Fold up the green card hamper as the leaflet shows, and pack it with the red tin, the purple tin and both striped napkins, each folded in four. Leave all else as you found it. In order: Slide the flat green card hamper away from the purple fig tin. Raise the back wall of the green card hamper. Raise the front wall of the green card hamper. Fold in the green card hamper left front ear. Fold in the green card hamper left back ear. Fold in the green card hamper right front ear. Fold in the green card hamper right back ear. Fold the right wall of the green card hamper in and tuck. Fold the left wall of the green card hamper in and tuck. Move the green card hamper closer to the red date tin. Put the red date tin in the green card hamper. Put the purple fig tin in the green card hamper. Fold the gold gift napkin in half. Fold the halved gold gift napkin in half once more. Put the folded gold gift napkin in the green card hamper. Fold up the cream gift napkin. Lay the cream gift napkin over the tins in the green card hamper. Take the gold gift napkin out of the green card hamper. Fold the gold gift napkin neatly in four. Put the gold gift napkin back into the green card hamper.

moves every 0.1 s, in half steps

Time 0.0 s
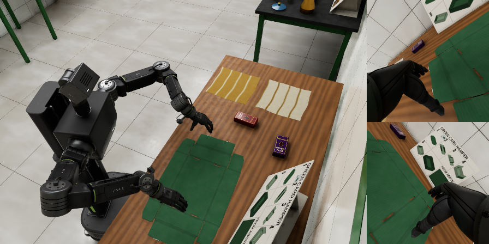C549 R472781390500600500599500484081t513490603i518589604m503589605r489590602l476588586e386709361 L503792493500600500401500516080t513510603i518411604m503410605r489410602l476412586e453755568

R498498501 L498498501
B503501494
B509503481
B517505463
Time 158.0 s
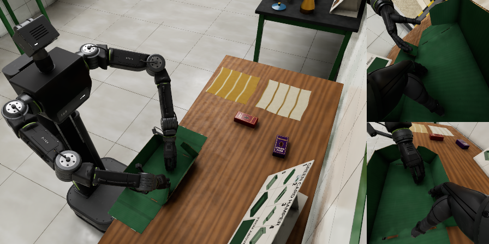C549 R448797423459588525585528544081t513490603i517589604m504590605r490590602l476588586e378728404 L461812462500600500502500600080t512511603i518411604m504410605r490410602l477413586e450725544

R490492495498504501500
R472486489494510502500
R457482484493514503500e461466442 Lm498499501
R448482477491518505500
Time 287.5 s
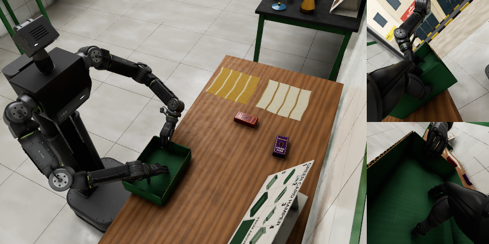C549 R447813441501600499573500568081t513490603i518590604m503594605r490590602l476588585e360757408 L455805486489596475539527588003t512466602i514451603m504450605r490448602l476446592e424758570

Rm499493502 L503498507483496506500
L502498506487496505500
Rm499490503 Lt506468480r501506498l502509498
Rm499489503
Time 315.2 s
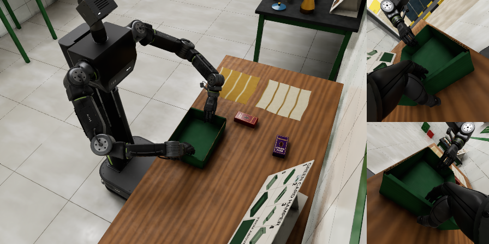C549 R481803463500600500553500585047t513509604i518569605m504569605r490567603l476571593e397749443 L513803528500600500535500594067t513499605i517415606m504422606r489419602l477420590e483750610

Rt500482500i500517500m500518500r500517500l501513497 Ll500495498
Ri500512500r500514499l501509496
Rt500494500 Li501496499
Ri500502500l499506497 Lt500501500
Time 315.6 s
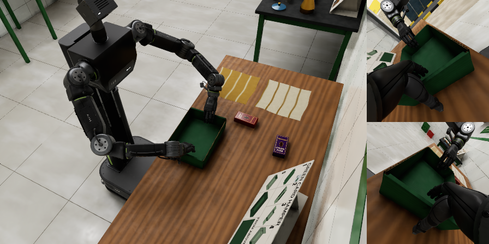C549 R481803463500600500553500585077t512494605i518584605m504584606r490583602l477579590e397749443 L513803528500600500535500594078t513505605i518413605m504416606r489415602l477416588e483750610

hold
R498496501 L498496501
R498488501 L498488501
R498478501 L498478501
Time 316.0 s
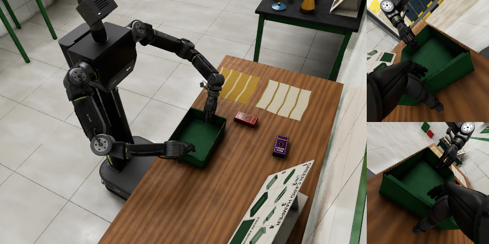C549 R481802463500600500553500585077t512494605i518584606m504584606r490584602l477581589e397749443 L513802528500600500535500594080t513506605i518411604m504416606r489415602l477416588e483750610

R498466501 L498466501
R496458501 L497458499
R496450501 L497450499
R496448501 L496446501
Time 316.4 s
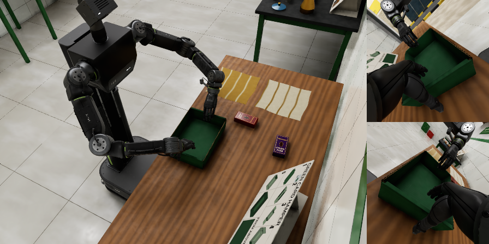C549 R481795463500600500553500585077t512494605i518584606m504584606r490584602l477581589e397748442 L513795528501600500535500594080t513506605i518411604m504416606r489415602l477416588e484748611

R498448501e504472483 L496448501
R498450501e505466479 L498450501i500501501
R498456501e505466481 L498456501i500502501
R497460499 L498462501i500503501
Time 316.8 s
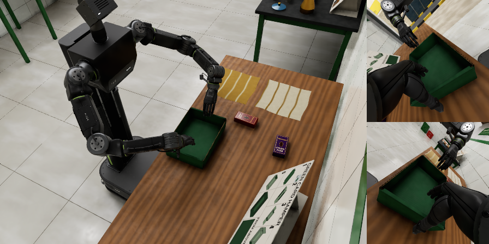C549 R481788463500600500553500585077t512494605i518584606m504584606r490584602l477581589e397743439 L513788528501600500535500594079t513506605i518412605m504416606r489415602l477416588e486745612

R498468501 L498468501i500504501
R498474501 L498474501e511482500
R498482501 L498482501
hold
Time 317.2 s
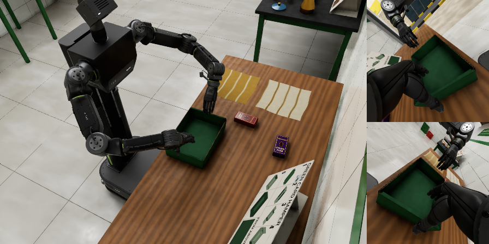C549 R481784463500600500553500585077t512494605i518584606m504584606r490584602l477581589e397741437 L513784528501600500535500594077t513506605i518416606m504416606r489415602l477416588e487743613

hold
hold
hold
B501502500
B504508501
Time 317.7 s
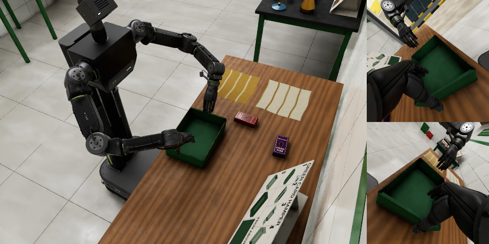C549 R481784463500600500553500585077t512494605i518584606m504584606r490584602l477581589e397740437 L514784528501600500535500594077t513506605i518416606m504416606r489415602l477416588e487742613

B509516502
B514525503
B519533504
B523541505
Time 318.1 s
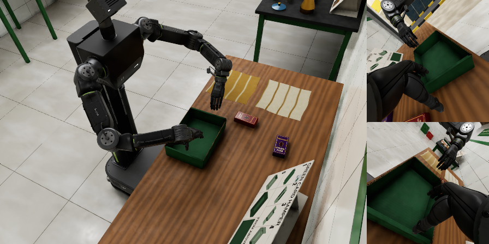C549 R494784471500600500552500585077t512494605i518584606m504584606r490584602l477581589e408741443 L525784536500600500534500594077t513506605i518416606m504416606r489415602l477416588e496742619

B526547506
B528552506
B531557507
B533560507
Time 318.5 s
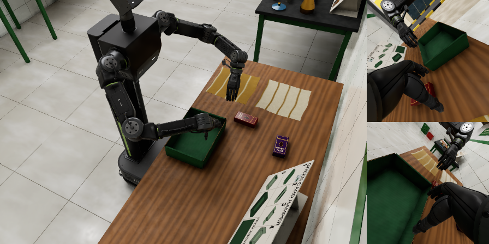C549 R518784486500600500551500586077t512494605i518584606m504584606r490584602l477581589e431741456 L548784552501600500532500595077t513506605i518416606m504416606r489415602l477416588e516742634

B534561507
B534562507
B533561507
B532559507
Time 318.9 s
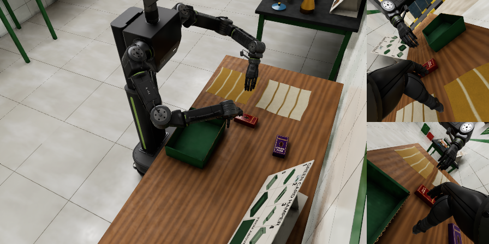C549 R545784504500600500549500587077t512494605i518584606m504584606r490584602l477581589e459741472 L574784571500600500531500595077t513506605i518416606m504416606r489415602l477416588e540742652

B530555507
B528551506
B525545506
B521538505
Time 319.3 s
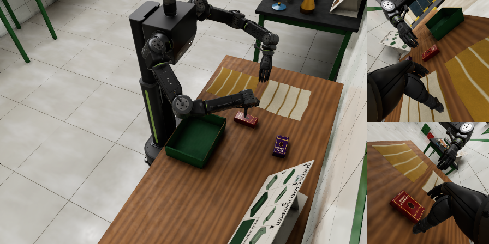C549 R567784519500600500547500588077t512494605i518584606m504584606r490584602l477581589e482740486 L594784586500600500529500596077t513506605i518416606m504416606r489415602l477416588e560742668

B517531504
B512523502
B508514501
hold
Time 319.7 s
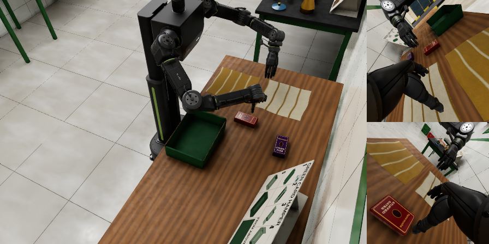C549 R575784525500600500547500588077t512494605i518584606m504584606r490584602l477581589e492741493 L602784593500600500528500596077t513506605i518416606m504416606r489415602l477416588e569742675

hold
hold
hold
hold
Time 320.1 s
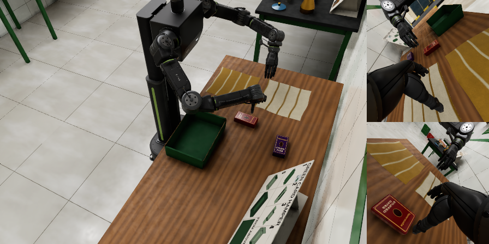C549 R574784525500600500547500588077t512494605i518584606m504584606r490584602l477581589e493741493 L602784592500600500528500596077t513506605i518416606m504416606r489415602l477416588e569742675

hold
L498498501
hold
hold
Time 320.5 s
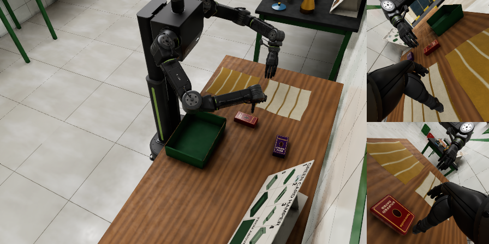C549 R575784525500600500547500588077t512494605i518584606m504584606r490584602l477581589e493741493 L602784592500600500528500596077t513506605i518416606m504416606r489415602l477416588e569742675

hold
hold
R492510501t500496499i500504499m500504500r500504500l499506497
R484520502t500495499i500505499m500506500r500505501l500506497
R472536504500502500500r500505500l500506497
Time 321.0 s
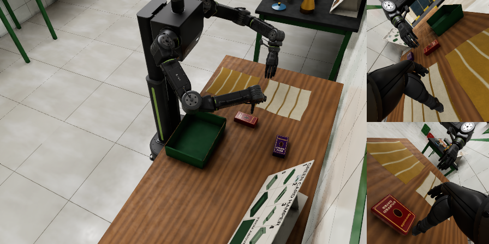C549 R574785525500600500547500588081t512492604i518588605m504587606r490588602l477585587e492741493 L602784592500600500528500596077t513506605i518416606m504416606r489415602l477416588e569742675

R464548505500504500500
R457560506r500501500
R457566506500504500500
R463570504
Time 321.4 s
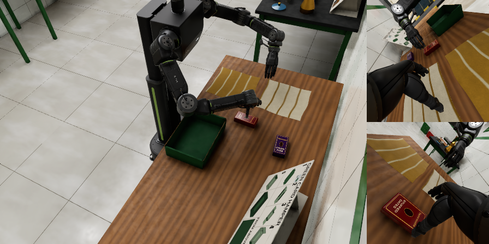C549 R568794526500600500549500587081t512490603i518589604m504590606r490590602l477588586e486745492 L602784592500600500528500596077t513506605i518416606m504416606r489415602l477416588e569742675

R470572505
R480570503
R488566502
R494556500
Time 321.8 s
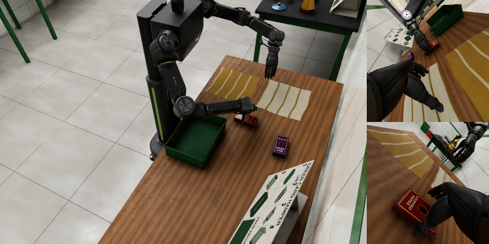C549 R565805526500600500549500587081t512490603i518589604m504590606r490590602l477588586e483749494 L602784592500600500528500596077t513506605i518416606m504416606r489415602l477416588e569742675

R496546501
R498528501
hold
R498504501
